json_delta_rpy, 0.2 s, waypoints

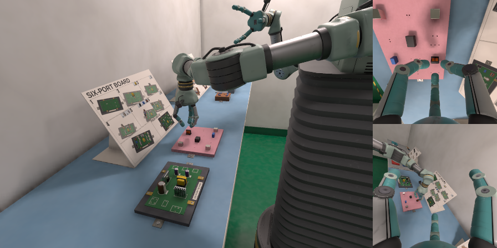R 445 -148 440, 43 90 -7, 90 -43 -6, 142, tips 0 -82 147, 71 41 147, -71 41 147. L 592 155 69, 0 0 -100, 80 61 0, 27, tips 0 22 146, 18 -11 147, -19 -10 146. Base. Camera 242 839 420, 42 -80 -42, -90 -44 -6

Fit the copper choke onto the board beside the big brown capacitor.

{"right": {"position": {"x": -0.1, "y": 0.1, "z": 0.1}, "rotation": {"roll": -0.1, "pitch": 0.0, "yaw": 0.0}, "thumb": {"thumb_x": 0.0, "thumb_y": 0.1, "thumb_z": 0.0}}, "left": {"position": {"x": 0.3, "y": -0.2, "z": -15.4}, "rotation": {"roll": 0.0, "pitch": 0.0, "yaw": -0.1}, "thumb": {"thumb_x": 0.0, "thumb_y": 0.1, "thumb_z": 0.0}, "index": {"index_x": 0.0, "index_y": -0.1, "index_z": 0.0}, "middle": {"middle_x": -0.1, "middle_y": 0.0, "middle_z": 0.0}}, "base": {"forward": 0.0, "left": -0.1, "turn_left": 0.0}}
